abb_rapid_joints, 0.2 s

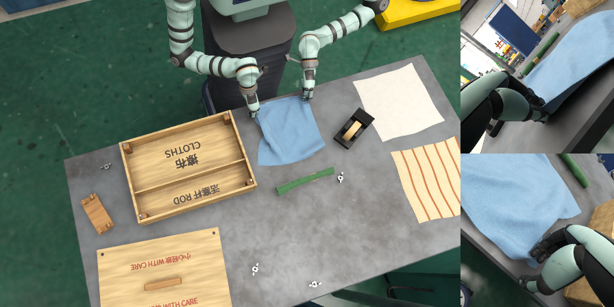R joints 8 13 -36 122 44 -126 84, 320 -93 875, -25 0 -97, 97 0 -25, 30, tips 13 18 104, 18 61 105, 3 61 105. L joints 23 49 -74 127 -2 -81 107, 344 121 871, 34 -7 -94, -92 20 -35, 0, tips 12 -36 106, 19 -43 106, 2 -41 106. Torso joints 338. Base. Camera 849 -361 2091, -29 10 -95, 31 95 1
T_ROB_R: MoveAbsJ [7.9,13.1,-35.9,121.9,44.0,-126.0,84.4], vmax, fine, tool0;
T_ROB_R: g_MoveTo 30.0;
T_ROB_R: Set_thumb [12.9,18.1,104.1];
T_ROB_R: Set_index [17.6,60.6,104.9];
T_ROB_R: Set_middle [3.2,60.9,104.9];
T_ROB_L: MoveAbsJ [23.4,48.8,-73.5,126.9,-1.8,-81.2,106.7], vmax, fine, tool0;
T_ROB_L: g_MoveTo 0.0;
T_ROB_L: Set_thumb [12.0,-35.7,105.6];
T_ROB_L: Set_index [18.7,-43.0,105.8];
T_ROB_L: Set_middle [2.5,-40.7,106.0];
Set_torso [337.8];
Set_base [0.0,0.0,0.0];

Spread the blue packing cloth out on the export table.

T_ROB_R: MoveAbsJ [8.4,14.5,-36.9,121.1,43.8,-124.0,84.9], vmax, fine, tool0;
T_ROB_R: g_MoveTo 30.2;
T_ROB_R: Set_thumb [13.0,17.8,104.2];
T_ROB_R: Set_index [17.5,60.5,104.6];
T_ROB_R: Set_middle [3.2,60.9,104.8];
T_ROB_L: MoveAbsJ [23.4,48.7,-73.6,126.8,-1.8,-81.1,106.7], vmax, fine, tool0;
T_ROB_L: Set_thumb [13.7,-49.5,101.3];
T_ROB_L: Set_index [16.6,-31.4,101.6];
T_ROB_L: Set_middle [3.4,-35.6,104.0];
Set_base [-0.2,0.0,0.0];
